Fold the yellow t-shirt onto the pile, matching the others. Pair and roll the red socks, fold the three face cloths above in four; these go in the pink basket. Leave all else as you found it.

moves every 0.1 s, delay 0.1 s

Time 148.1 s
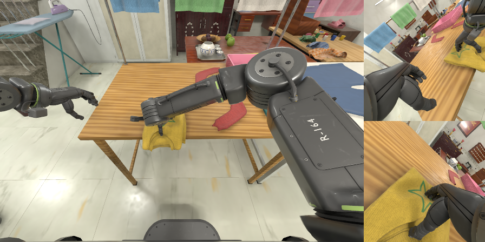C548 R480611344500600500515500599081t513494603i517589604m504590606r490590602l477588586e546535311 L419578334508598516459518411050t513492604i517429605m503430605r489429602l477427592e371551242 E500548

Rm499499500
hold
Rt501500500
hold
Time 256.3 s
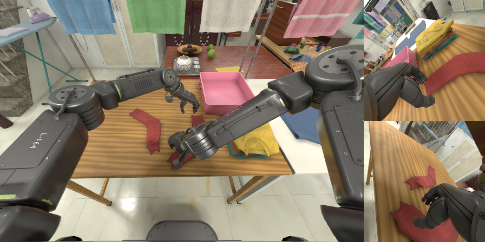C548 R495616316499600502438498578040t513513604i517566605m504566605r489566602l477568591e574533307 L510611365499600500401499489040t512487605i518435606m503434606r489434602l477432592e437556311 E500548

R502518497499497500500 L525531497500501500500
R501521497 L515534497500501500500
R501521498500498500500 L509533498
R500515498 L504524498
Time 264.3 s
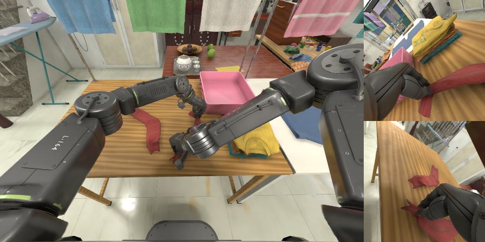C548 R495616315500600500434500575000t512532605i518543606m507544606r489539603l477540592e574532307 L520617365500600500400500491000t513468605i518457606m502460605r490462602l477461592e447560312 E500548

hold
hold
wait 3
R499499498 L498500499
R498499498
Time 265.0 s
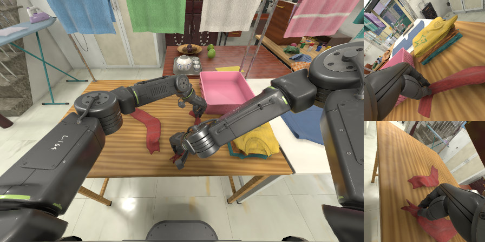C548 R495616315500600500434500575000t512532605i518543606m507544606r489539603l477540592e574532307 L520616365500600500400500491000t513468605i518457606m502460605r490462602l477461592e447560312 E500548

hold
R499500499
hold
hold
R499494500500499500500 L497493500500498500500
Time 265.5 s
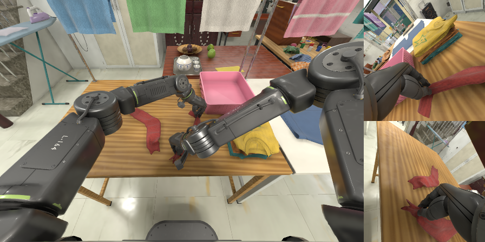C548 R495616315500600500434500575000t512532605i518543606m507544606r489539603l477540592e574532307 L520616365500600500400500491000t513468605i518457606m502460605r490462602l477461592e447560312 E500548

R497488500500498500500 L493487501500497500500
R494480501501495500500 L487478503500495500500
R492475502501494500500 L482473505500494500500e485481501
R491476504500492500500 L477474507500492500500e481482500
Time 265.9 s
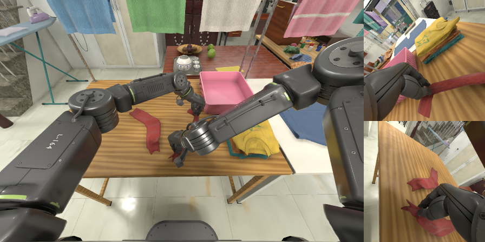C548 R494612315500600500432500573000t512532605i518543606m507544606r489539603l477540592e574530306 L518612366500600500401500488000t513468605i518457606m502460605r490462602l477461592e444559312 E500548

R490480505500491500500 L474479508500490500500
R490486505500489500500 L471486509500489500500
R490491506500487500500e493486496 L469491510500488500500
R490493506500486501500e491487496 L467493511500487500500
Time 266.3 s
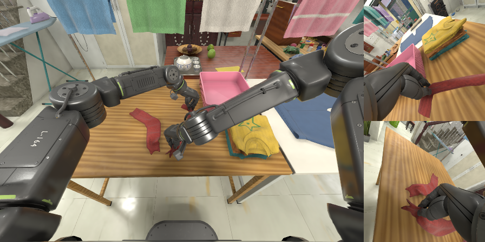C548 R491607317500600500425500566000t512532605i518543606m507544606r489539603l477540592e573523304 L510607369500600500403500478000t513468605i518457606m502460605r490462602l477461592e438553312 E500548

R489495506500486501500 L465494512500486500500
R489495506500486501500 L463495512500486500500
R489496506500486500500 L462496512500486501500
R490497507500486500500e487489498 L461497512500486501500e478493494
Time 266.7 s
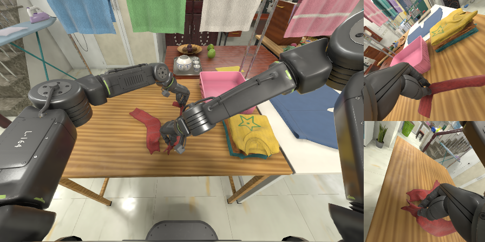C548 R488605319500600500416500554000t512532605i518543606m507544606r489539603l477540592e570519303 L499605373500600500407500464000t513468605i518457606m502460605r490462602l477461592e430551310 E500548

R490497507501486500500e481487497 L460497512500486500500e479492494
R490498508501486500500e481489498 L460497511500486500500
R490498509501486500500e481491498 L461498510500486500500
R490499509500486500500e487500502 L462498508500485500500
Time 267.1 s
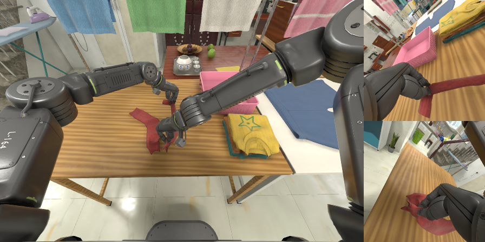C548 R485604322500600500409500541000t512532605i518543606m507544606r489539603l477540592e565515302 L487604377500600500413500450000t512468605i518457606m502460605r490462602l477461592e423549308 E500548

R490499510500486500500e500516508 L462499508500485501500
R490500511501485500500e512533514 L462500507500484501500
R491501511500484501500e518544517 L463500507500485501500
R492502511500484501500e517547516 L463501507501484500500
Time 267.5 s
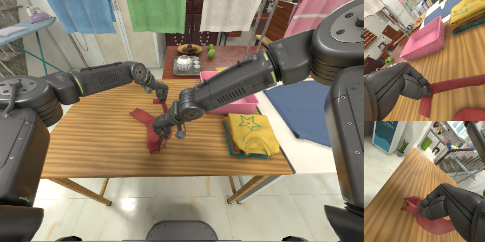C548 R482604325501600501404500527000t512532605i518543606m507544606r489539603l477540592e564517304 L475604379500600500423499437000t512468605i518457606m502460605r490462602l477461592e417547306 E500548

R492502512500484501500 L463501506500484500500
R492502512500484500500 L462502505500484500500
R492502514500484500500 L462502505500485500500
R492503514500484500500 L462503505500484500500
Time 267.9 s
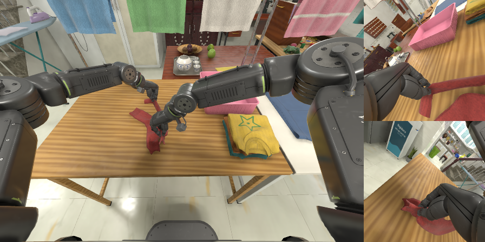C548 R479605329500600500400500510000t513532605i518543606m507544606r489539603l477540592e568531308 L464605382500600500434500424000t512468605i518457606m502460605r490462602l477461592e411545303 E500548

R492504515500484501500 L463504504500485501500
R493504513500486501500 L468503503500486501500
R495503510500489501500 L474502502501489501500
R497502506501493500500 L484501500
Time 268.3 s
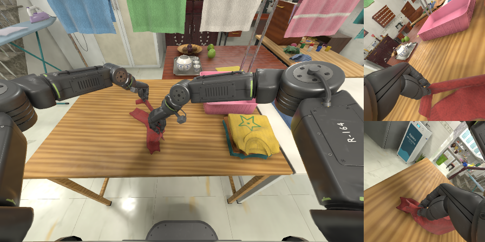C548 R476606334500600500400500494000t513532605i518543606m507544606r489539603l477540592e566541311 L452606383500600499447499415000t512468605i518457606m502460605r490462602l477461592e406545300 E500548

L492500499
L497499499500499500500
L500499499
hold
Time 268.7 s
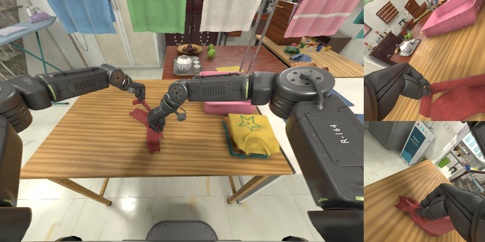C548 R476607335500600500401500489000t513532605i518543606m507544606r489539603l477540592e565544311 L449606383500600500451500413000t512468605i518457606m502460605r490462602l477461592e404545299 E500548

hold
hold
R501499499
R502499499 L502499499
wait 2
R501499499
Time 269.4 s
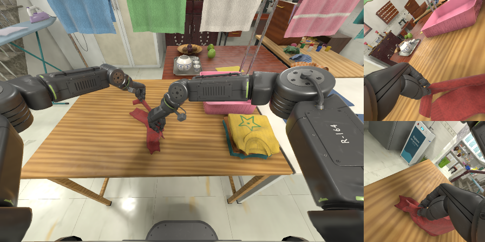C548 R476607335500600501401500489000t513532605i518543606m507544606r489539603l477540592e565544311 L450606384500600500451500413000t512468605i518457606m502460605r490462602l477461592e405545299 E500548

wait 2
R501499499
hold
R501502499 L501501499
R501505499 L502505499
R501510499 L502510500
R501514499 L502515500
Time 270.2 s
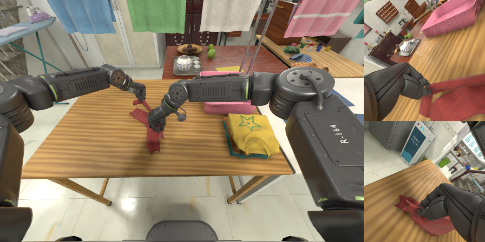C548 R476607335500600500401500489000t513532605i518543606m507544606r489539603l477540592e565545311 L450607384500600500451500413000t512468605i518457606m502460605r490462602l477461592e405545299 E500548

R501517499499500500500 L501517500
R501518499e496511501 L501518500e506507504
R499518498e495510501 L499518498
R496517496 L497518496
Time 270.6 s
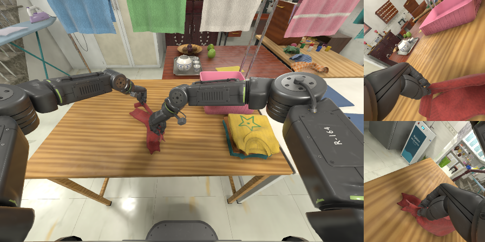C548 R476613335500600500401500489000t513532605i518543606m507544606r489539603l477540592e564548311 L450613384500600500451500413000t512468605i518457606m502460605r490462602l477461592e406548300 E500548

R493517494 L493517494
R490516493 L490516493
R488516492 L488516492
R489516492 L488516492
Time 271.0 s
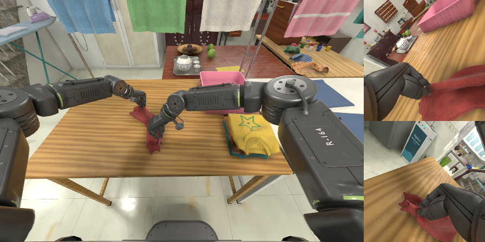C548 R474618334500600499401500489000t513532605i518543606m507544606r489539603l477540592e562550312 L448618383500600500451500413000t512468605i518457606m502460605r490462602l477461592e405549299 E500548

R489516492 L488516492
R489516492 L489515493
R491514493 L491513493
R492511494 L493511494
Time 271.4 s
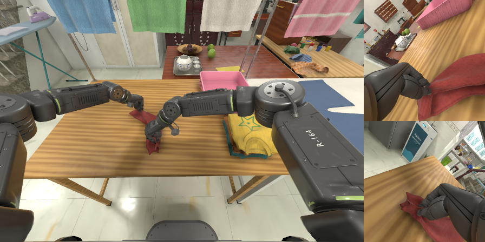C548 R470623332500600499401500489000t513532605i518543606m507544606r489539603l477540592e558553312 L444623381500600500451500413000t512468605i518457606m502460605r490462602l477461592e403552298 E500548

R495507496 L495507495
hold
hold
hold
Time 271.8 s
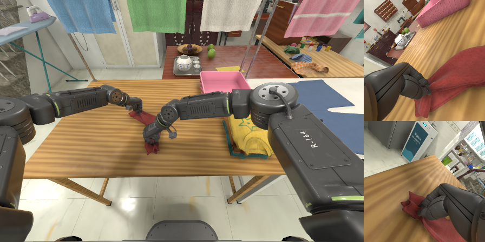C548 R468625331500600499401500489000t513532605i518543606m507544606r489539603l477540592e556555312 L442626380500600500451500413000t512468605i518457606m502460605r490462602l477461592e401553297 E500548

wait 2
Rt503526487i499489494m496494496r499505501l499505501 Lt504474488i498514494m502504497r499496501l498495501
Rt501503497i500507500m496508499r499514502l497517502 Lt501497498i499495500m501489501r498482502l497485502
Rt500482500i500521501m497520500r499527500l499527501 Lt500518500i500478500m500475501r498473501l500472501
Rt500476500i498522500m499520500r499526500 Lt500525500i499478500m500476500r500478500
Rt500476501i498517499r501516498 Lt500524500i499483499m501483499r502489499
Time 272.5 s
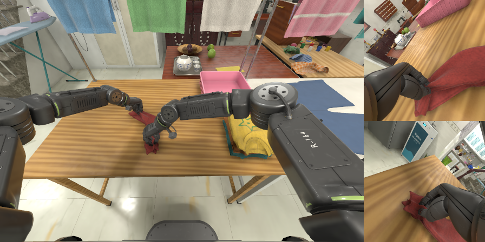C548 R468626331500600499401500489007t513531604i519550606m504552605r488552604l474555594e556555312 L442626380500600500451500413006t513469604i518450606m502449606r488446604l474446594e401554297 E500548

Rt500489500i499510499m500508500r502507498l502507498 Lt500511500i500491499m501492499r501493498l502493498
Ri500505500m500504500 Li500496499
Ri500502500
Lt500499500
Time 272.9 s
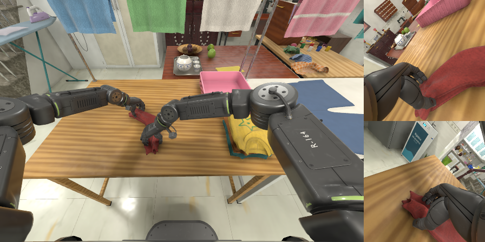C548 R468626331500600499401500489046t512509605i518568606m503568606r490569602l476570592e556555312 L442626380500600500451500413046t512491605i518432605m503431605r489432602l477430592e401554297 E500548

hold
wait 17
R501491499 L501491499
R501483498e502487500 L501482499
R501474498501502501500 L501472499501500500500
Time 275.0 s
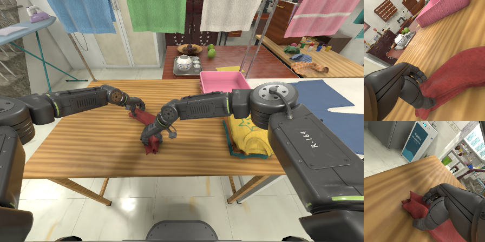C548 R468625331500600499401500489047t512509605i518569605m503569606r490569602l476571592e556555312 L442625380500600500451500413046t512490605i518431605m503431605r489431602l477429592e401553297 E500548

R502471497501505501500 L500467499
R503472497501510501500 L498467498
R504476497500515500500 L496469498
R505480497500518500500 L492473498500501500500
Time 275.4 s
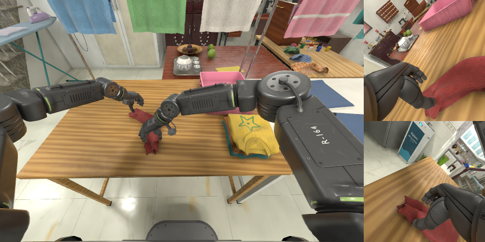C548 R468617331500600501400500495047t512509605i518569605m503569606r490569602l476571592e557548312 L442616380500600501451500413046t512490605i518431605m503431605r489431602l477429592e400550295 E500548

R506483496500519500500 L487475497
R507485495500519500500e499464493 L483478496
R508486495500520500500e500470493 L480479496e491493492
R509488494499520500500e502476493 L475482495e490494492
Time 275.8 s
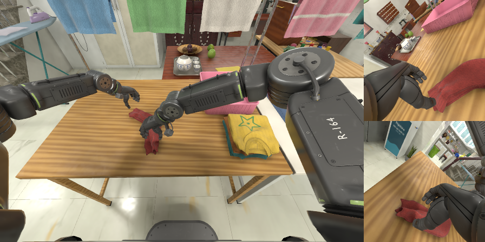C548 R470612330500600501401500515047t512509605i518569605m503569606r490569602l476571592e558535311 L437609379500600500450500413046t512490605i518431605m503431605r489431602l477429592e397547293 E500548

R510490494499520500500e504483495 L472484495
R510492493500520500500e508491497 L468487494
R511494493500519500500e513501499 L467490494
R510496493500517501500e514508501 L469493494
